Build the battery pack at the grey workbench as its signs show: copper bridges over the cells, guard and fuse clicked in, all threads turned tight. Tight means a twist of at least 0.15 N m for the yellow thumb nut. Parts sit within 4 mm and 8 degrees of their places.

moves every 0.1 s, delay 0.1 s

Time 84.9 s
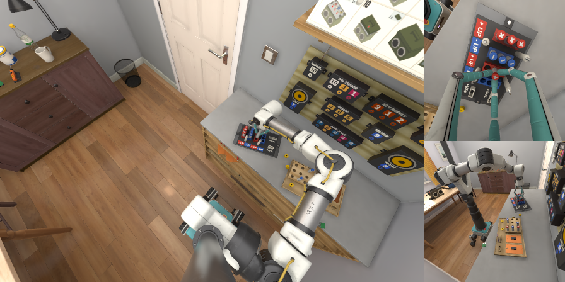C567 R572750366503600504549496587013t500489699i512508699m489507699e596642282

Rt500498500i501501500m499500500
Rt500498500i501501499m499501499
Rt500498500i502501500m498501500
Rt500497500i503502500m497502500
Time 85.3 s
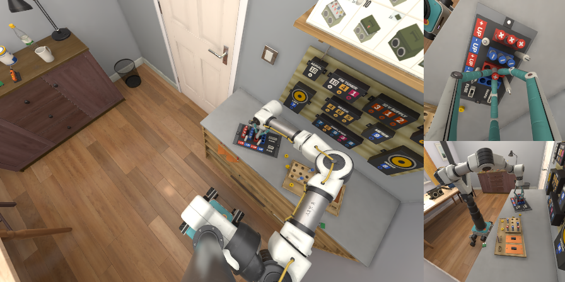C567 R572750366503600504549495587017t500487699i514509699m487507700e596642282

Rt500496500i502501500
Ri501500500
hold
R499492500
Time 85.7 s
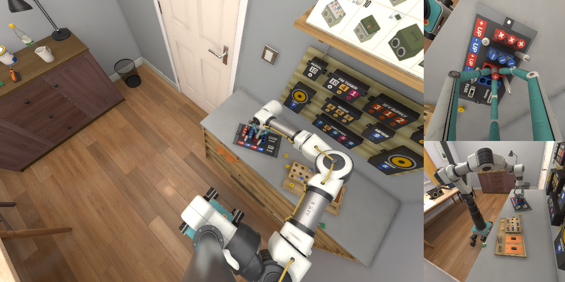C567 R572750366503600504549495587024t500482699i516510699m484509700e596642282

R499479500e499490499
R503466496500501500500t500498500i501500500m499501500e503479492
R512456489500503500500
R525458479499505500500
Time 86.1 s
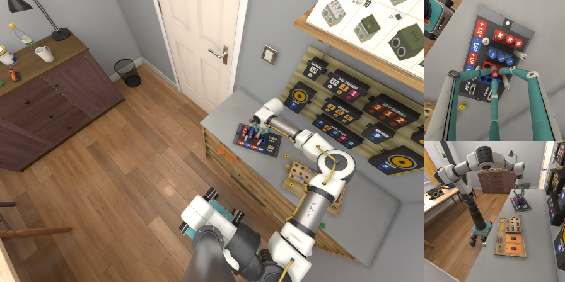C567 R572745365503600504549495587025t500482699i516510699m484510700e596639281

R540469468499507501500
R550483460499508501500e536486460
R557493456499508501500e538490455
R558499454499508501500e536493454
